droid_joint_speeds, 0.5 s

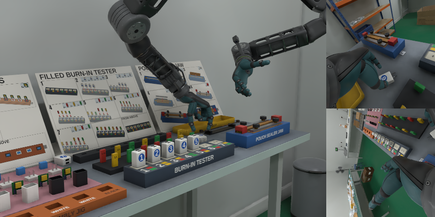R joints -53 16 -16 126 63 -88 18, -13 -20 257, -84 54 2, 38 62 -68, 96, tips 15 -12 123, 21 106 124, 4 106 125, -13 107 122. L joints 44 15 -106 81 -90 49 113, 192 -35 53, -17 13 -98, 63 78 0, 28, tips 15 -17 124, 15 -76 126, 6 -44 75, -10 -40 66. Torso joints 594. Base. Camera -470 1259 391, 53 -83 -18, -84 -54 0

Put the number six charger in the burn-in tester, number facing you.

[0.00, 0.00, 0.00, 0.00, 0.00, 0.00, 0.00, 0.00, 0.000, 0.000, 0.000, 0.000, 0.000, 0.000, 0.000, 0.000, 0.000, 0.000, 0.000, 0.000, -0.04, -0.02, 0.01, -0.11, 0.03, -0.01, -0.10, 0.71, 0.000, 0.000, 0.000, 0.000, 0.000, 0.000, 0.000, 0.000, 0.000, 0.000, 0.000, 0.000, 0.000, 0.000, 0.000, 0.000]
